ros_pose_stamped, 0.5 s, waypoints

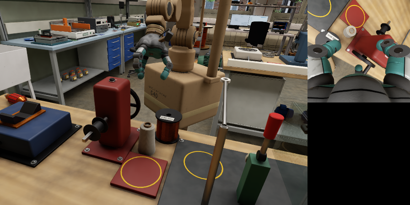R 449 297 265, 40 35 -85, 76 -64 9, 84, tips 0 -52 119, 45 26 119, -45 26 119. Camera 784 804 459, -52 -73 -45, -82 56 5
pose: {position: {x: 0.4492, y: 0.2973, z: 0.2651}, orientation: {x: -0.867, y: -0.415, z: -0.266, w: 0.076}}
gripper: {position: 0.0835}
thumb: {thumb_x: 0.0000, thumb_y: -0.0519, thumb_z: 0.1193}
index: {index_x: 0.0453, index_y: 0.0261, index_z: 0.1194}
middle: {middle_x: -0.0453, middle_y: 0.0262, middle_z: 0.1194}

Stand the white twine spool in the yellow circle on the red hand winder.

pose: {position: {x: 0.4787, y: 0.3657, z: 0.1713}, orientation: {x: -0.956, y: -0.271, z: -0.112, w: -0.003}}
gripper: {position: 0.0836}
thumb: {thumb_x: 0.0000, thumb_y: -0.0521, thumb_z: 0.1193}
index: {index_x: 0.0450, index_y: 0.0264, index_z: 0.1194}
middle: {middle_x: -0.0451, middle_y: 0.0265, middle_z: 0.1194}
